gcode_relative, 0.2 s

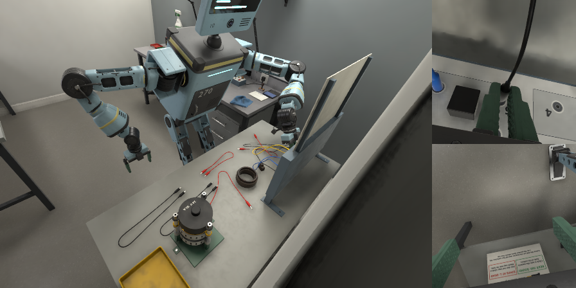R 29 -447 716, -1 2 -100, 0 100 2, 110. L 600 156 873, 56 -1 -83, 0 100 -1, 10. Base. Camera 810 -713 1563, -50 56 -66, 69 72 9

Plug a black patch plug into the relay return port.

T2 G91 G1 X2.2 Y-0.4 Z0.1 A0.0 B0.0 C0.0 S0.0
